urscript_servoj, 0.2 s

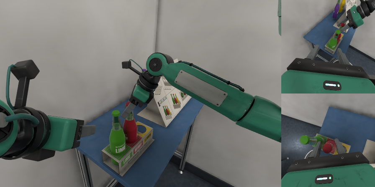R joints -14 -9 -4 120 6 -78 152, 452 -137 1021, 46 25 -85, 47 -88 -1, 48. L joints 3 38 -37 122 -128 49 -25, 429 73 1093, 32 -73 -61, -91 -41 0, 64. Torso joints 945. Base. Camera 161 213 1322, 49 -74 -45, -83 -56 3
servoj([-0.2489, -0.1491, -0.0729, 2.0920, 0.0987, -1.3590, 2.6534]) # right
rq_move(144) # right
servoj([0.0548, 0.6675, -0.6445, 2.1359, -2.2363, 0.8520, -0.4311]) # left
rq_move(107) # left
set_torso([0.945])
set_base([0.000, 0.000, 0.0000])

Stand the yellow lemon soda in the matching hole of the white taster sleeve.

servoj([-0.2534, -0.1453, -0.0759, 2.1124, 0.0986, -1.3753, 2.6588]) # right
rq_move(137) # right
servoj([0.0544, 0.6678, -0.6446, 2.1353, -2.2360, 0.8509, -0.4321]) # left
set_base([0.000, 0.000, -0.0002])
